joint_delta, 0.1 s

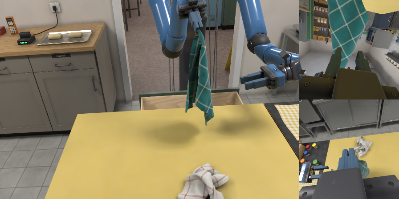R joints -19 33 133 -8 -104 7, 598 -71 1250, 87 15 -48, 14 -99 -7, 2. L joints 12 30 71 82 -99 100, 622 106 1037, 8 -98 -17, 100 8 0, 33. Torso joints 680. Base. Camera 1492 -210 1547, -84 -4 -54, -1 100 -7

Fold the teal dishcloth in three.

R496504498486495585501 B500500500
